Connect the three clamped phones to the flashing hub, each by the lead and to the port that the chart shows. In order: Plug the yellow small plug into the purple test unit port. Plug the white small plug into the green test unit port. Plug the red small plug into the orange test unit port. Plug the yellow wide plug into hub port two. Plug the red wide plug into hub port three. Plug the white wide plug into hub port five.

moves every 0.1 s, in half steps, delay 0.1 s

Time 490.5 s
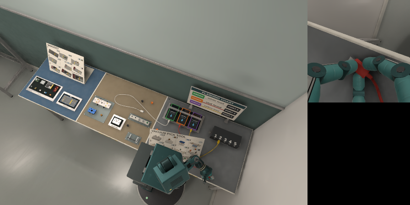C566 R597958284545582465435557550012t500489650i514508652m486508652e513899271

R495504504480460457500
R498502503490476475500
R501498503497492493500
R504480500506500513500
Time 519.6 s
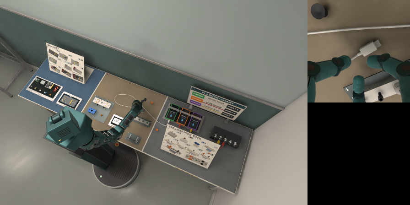C566 R451951430504599510512509401028t500478653i520511653m480511652e410892354

R542530505471494486500
R533526504477494488500
R512518500
R501514498499500502500
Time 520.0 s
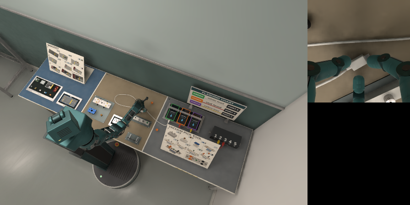C566 R457956430511599496515494401028t500478653i520511653m480511652e415888362

R499510497502500504500
R498508499502500504500
R500508500502500504500
hold
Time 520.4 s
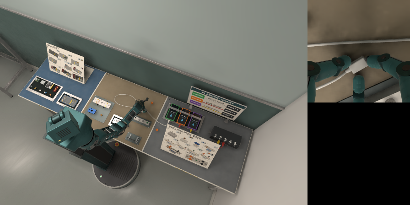C566 R456958430509600496515495401028t500478653i520512653m480511652e415887362

Rt500503500m502499500
Rt500506500m504498500
hold
R498500499m504498500
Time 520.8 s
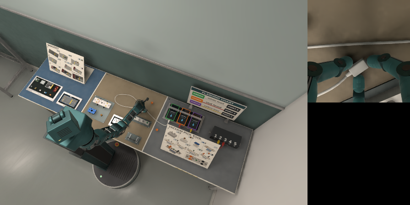C566 R457959430508600497515496401024t500482653i520512653m482510652e416887363

Rt500502499i497498499m502499499
Rt500505497i492495497m506497497
Rt500509495i488493494m510494494
Rt500509495i487492493m511494494
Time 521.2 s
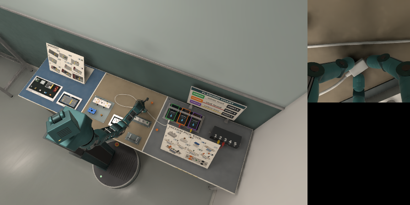C566 R457959430508600497515496401021t500484652i519511652m484509652e416887363

Rt500509496i488493494m511494494
Rt500511495i495497498m513492493
R500502500498500499500i494497498m514492493
R497500501492498483500t500512494i493496497m514491492
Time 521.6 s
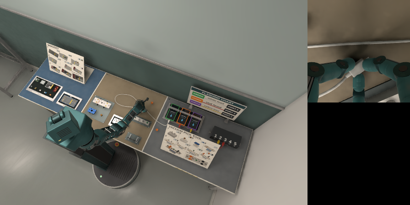C566 R457959430509600497515496401015t500485651i513508649m485509651e416887363

R495500504487496464500m514491492
R493498507482492446500m514490492
R491496511480488438500i494496497m514490492
R491498511479486432500m514490492
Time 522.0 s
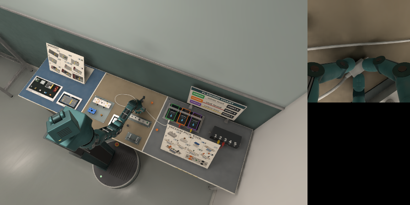C566 R457958431537592487516480403015t500485651i513507650m485509651e410889363

R492504509480486433500m513489492
R493504507485488441500m513489492
R494502506489490450500m513489492
R497500505495492471500t499510495i497498498m511490493
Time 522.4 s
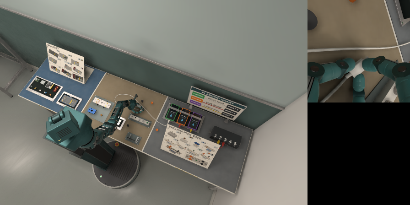C566 R456958432574564482511462408014t500485651i513507650m485509651e401889367

R501496503498498492500t499509496i499499499m508491495
R504480498503502514500i500499500m508490495
R506464499505500527500t499509496m509490494
R504472498505498522500t499509496m509490494
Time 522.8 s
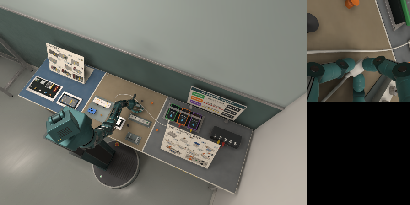C566 R456955433576563483512461409015t500485652i513508650m485509651e399888367

Rt499510495i498499499m510489493
Rt499509496i501500500m509489494
R499500502t499509496m509489494
Rt499509496m509489494
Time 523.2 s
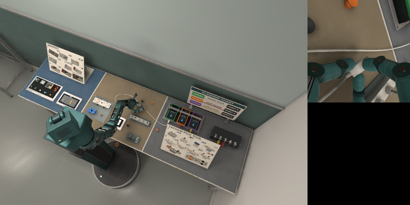C566 R456953433571569485515464408015t500485652i513508650m485509651e400890364

Rt499510496m509489494
Rt499510496m509489494
R496496500503500499500t499512494i498498499m511487492
R483484501509496501500t499513493i496497498m513486491
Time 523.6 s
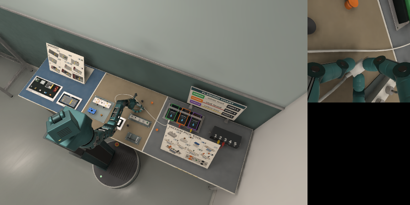C566 R456953433571568485515464408015t500485652i514508650m485509651e400890364

R468468501515492502500t499513493m513486491
R457454501520488506500t499513493i497498499m513485490
R447442502524486508500t499514492i495497498m515484489
R439428504526482511500t499516491i493495496m517483487
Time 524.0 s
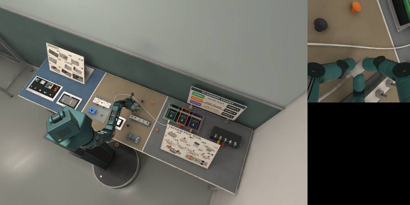C566 R449945434570572498523476406015t500485652i513508650m485509651e397894356

R434416508529478514500t499518490i491494495m519482485
R433404510533476518500t499518490m519481485
R434394511534474521500t499517490m518482486
R440386512534470521500t499516491m517482487
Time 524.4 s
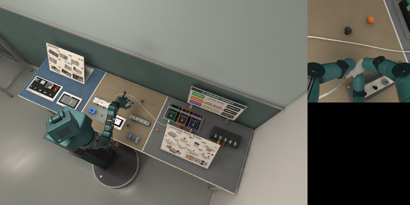C566 R434926436559576526539501408014t500486651i513507650m485509651e393897343

R444384514533468518500t498516491m517482487
R447382517534466517500t498516491i492495496m517482487
R450384516534464514500t498517491m518481486
R457380513534462510500t498517491i493495496m518481486
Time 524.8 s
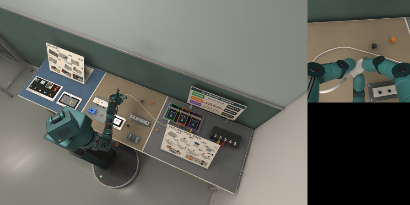C566 R421901440539572557558529424014t500486651i513507650m485509651e393898339

R460378511533462507500t498517491m517481487
R468376506537462502500t498517491m517481487
R475374503537462497500t498517490i493496496m517481486
R483372497538464493500t498517490m517481486
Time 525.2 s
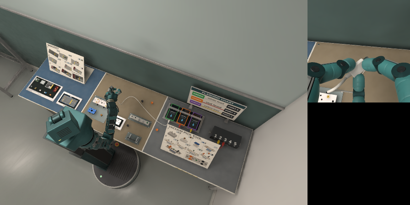C566 R412875442517555582575547453014t500486651i513507650m485509651e396897342

R491372492538464488500t498517490i494496496m517481486
R500374488540466485500t498517491m517481487
R504374486540466481500t498517491m517480486
R511374483541468476500t498517491i494497497m517480486
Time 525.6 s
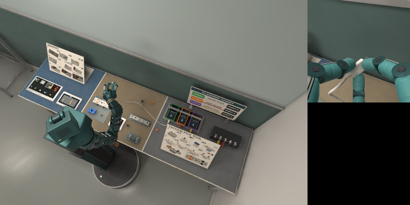C566 R410847440498529596587547488014t500486651i513507650m485509651e405894351

R517374480539470472500t498517491m517480486
R524374480536474468500t498517491m517480486
R534376479537478464500t498516491i495497497m516481487
R544380478534484460500t498514492i496498498m514483489
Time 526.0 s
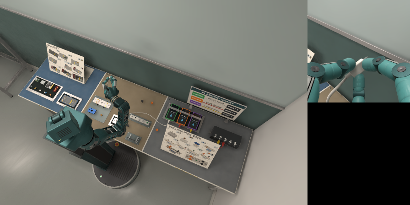C566 R414819436481504598595526517014t500486651i513507650m485509651e422885363

R552384478530492460500t499512494i499500500m511486492
R561388477528502459500t499513494m513485491
R570392475525508459500t499513493m514484490
R576396477521514459500t499514493m514484490
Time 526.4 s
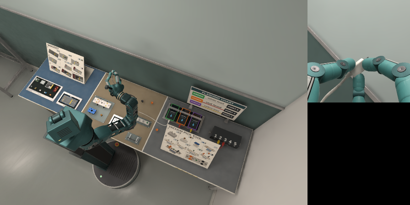C566 R426794431476489596597491523014t500485652i513507651m485509651e442866370

R580400477517520461500t499514493m513484490
R583404476515520465500t499514493m513484490
R580406477510518469500t499514493m514484490
R571418481506516475500t499514492i499499499m514484489
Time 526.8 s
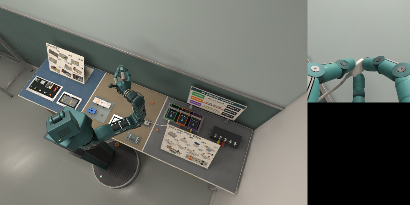C566 R443773426484483597592463509014t500485652i513507651m485509651e459844368

R558432482503514483500t499516491i496498498m516483488
R543448487502510489500t498516491m517482487
R531462491500506493500t499513493i499500500m514484490
R517482496500504496500t499513493m513485490
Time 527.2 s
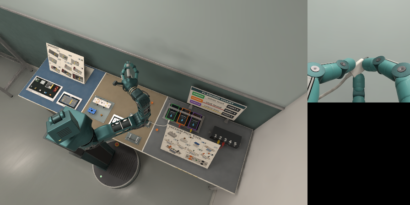C566 R455760423489483598588452501014t500485651i513507650m485509651e467827363

Rt499513493m514484490
Rt499513493m514484490
Rt499513493m514484490
Rt499514493m514484490
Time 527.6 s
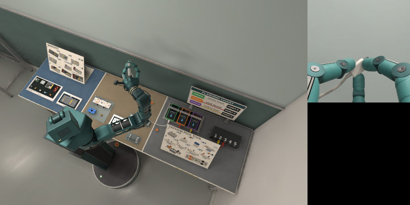C566 R456758423491483598587450500014t500485651i513507651m485509651e468825362

Rt499514493m514484490
Rt499514493m514484490
Rt499514493m514484490
Rt499514493m514484490
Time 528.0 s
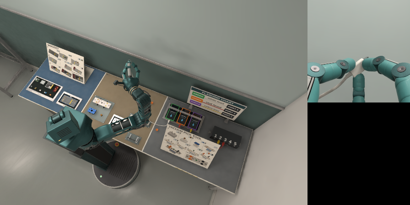C566 R456758423491483598587451500014t500485651i513507651m485509651e468825362

Rt499514493m514484490
Rt499514493m514484490
Rt499514493m514484490
Rt499514493m514484490
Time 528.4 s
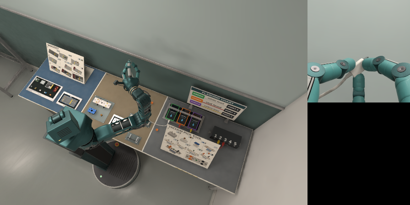C566 R456758423491483598587451500014t500485651i513507651m485509651e468825362

R499498502t499514493m514484490
R494492513t499514493m514484490
R490484527t499514493m514484490
R485476547500502500500t499514493m514484490
R480470563t499514493m514484490
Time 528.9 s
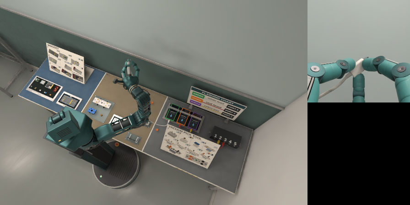C566 R455756425491483598587451500014t500485651i513507651m485509651e467823364

R476464572500504500500t499514493m514484490
R476464572t499515492m515484489
R480468563t499516491i496498498m516482487
R484472549500502500500t499518490i494497497m518481486
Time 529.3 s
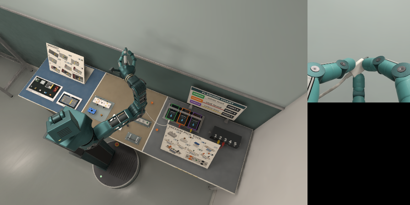C566 R451750440492483598587451498014t500485651i513507651m485509651e461816376

R489478536t498518490i495497497m518481486
R492484528502502501500t498515492i498499499m515483489
R496490518t499512494i500501500m512485491
R496496507500502500500t499513494m513485491
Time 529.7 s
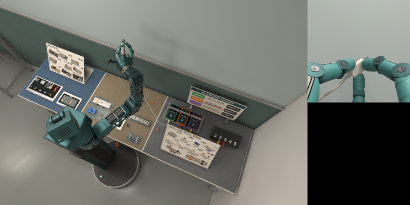C566 R448745449493483598587451497014t500485651i513507651m485509651e456810382

Rt499514493m514484490
Rt499514493m514484490
R501500498t499514493m514484490
Rt499514493m514484490
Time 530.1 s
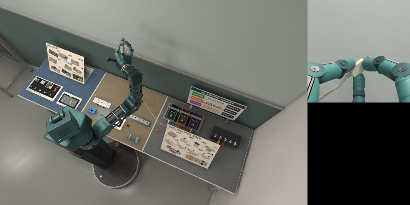C566 R448744450494483598587451496014t500485652i513508651m485509651e455810383

Rt499514493m514484490
Rt499514493m514484490 B504500500
Rt499514493m514484490 B510500500
Rt499514493m514484490 B517500500
